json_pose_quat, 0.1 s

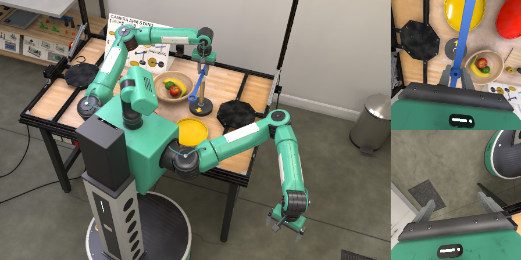R 80 -684 185, 0 0 -100, 0 100 0, 110. L 599 9 260, 0 0 -100, -29 96 0, 26. Base. Camera -740 -764 1584, 57 34 -75, 55 -84 4
{"right": {"position": [0.080, -0.684, 0.185], "rotation": [0.001, 0.000, -1.000, -0.001], "gripper": 0.110}, "left": {"position": [0.599, 0.009, 0.260], "rotation": [0.000, 0.149, -0.989, 0.002], "gripper": 0.026}, "base": [0.000, 0.000, 0.000]}

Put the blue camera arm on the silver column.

{"right": {"rotation": [0.000, 0.000, -1.000, -0.001]}, "left": {"position": [0.600, 0.009, 0.256], "gripper": 0.000}}
